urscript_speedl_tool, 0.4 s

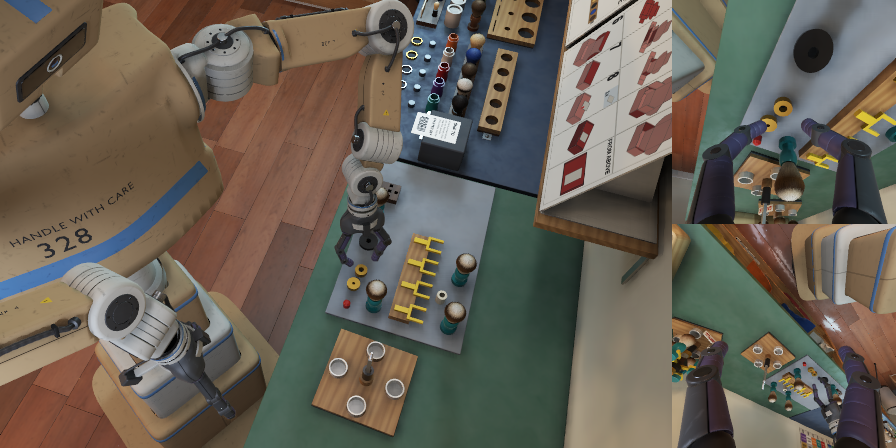R -175 878 294, 20 98 10, -46 0 89, 126, tips 0 -74 146, 0 74 147. L 85 1085 613, 6 97 -23, 97 0 24, 40, tips 0 28 146, 0 -28 147. Base. Camera 1151, 2 84 54, 100 -2 0

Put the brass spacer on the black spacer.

speedl(in_tool([0.000, 0.001, 0.000, 0.00, 0.00, 0.00]), a=5) # right
rq_move(0) # right
set_thumb([0.000, 0.000, 0.000]) # right
set_index([0.000, 0.000, 0.000]) # right
speedl(in_tool([0.007, -0.003, 0.038, 0.00, 0.00, 0.00]), a=5) # left
rq_move(174) # left
set_thumb([0.000, 0.000, 0.000]) # left
set_index([0.000, 0.000, 0.000]) # left
set_base([0.000, 0.000, 0.000])
